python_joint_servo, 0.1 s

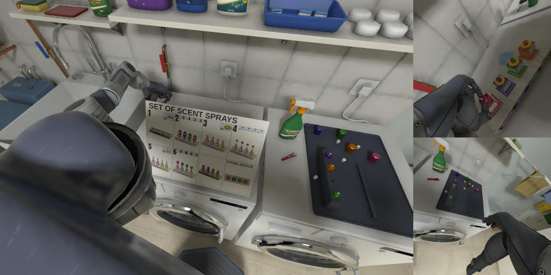R joints 96 49 -58 131 62 -101 11, 344 -341 255, 0 0 -100, 100 0 0, 96, tips 15 -12 123, 21 106 124, 4 106 125, -13 107 122, -28 104 102. L joints 72 71 -79 28 107 -61 -69, 482 641 80, 0 0 -100, -98 21 0, 6, tips 22 -32 106, 18 -61 108, 7 -45 63, -11 -43 56, -22 -42 51. Torso joints 672. Base. Head 39 52. Camera 91 49 677, 48 39 -79, 63 -78 0
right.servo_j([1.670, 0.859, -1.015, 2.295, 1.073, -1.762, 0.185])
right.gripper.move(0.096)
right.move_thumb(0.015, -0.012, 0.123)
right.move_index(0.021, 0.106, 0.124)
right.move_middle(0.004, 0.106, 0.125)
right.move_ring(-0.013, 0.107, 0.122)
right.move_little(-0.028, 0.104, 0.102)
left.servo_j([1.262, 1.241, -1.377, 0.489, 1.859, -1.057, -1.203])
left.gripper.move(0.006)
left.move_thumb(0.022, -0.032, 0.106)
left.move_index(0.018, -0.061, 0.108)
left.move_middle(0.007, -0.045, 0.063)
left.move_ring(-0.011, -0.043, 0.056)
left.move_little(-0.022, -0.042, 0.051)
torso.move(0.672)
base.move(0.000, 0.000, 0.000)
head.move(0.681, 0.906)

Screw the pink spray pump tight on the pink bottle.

left.servo_j([1.259, 1.242, -1.375, 0.482, 1.860, -1.060, -1.207])
left.gripper.move(0.000)
left.move_thumb(0.017, -0.050, 0.096)
left.move_index(0.022, -0.041, 0.095)
left.move_ring(-0.011, -0.043, 0.055)
left.move_little(-0.021, -0.041, 0.052)
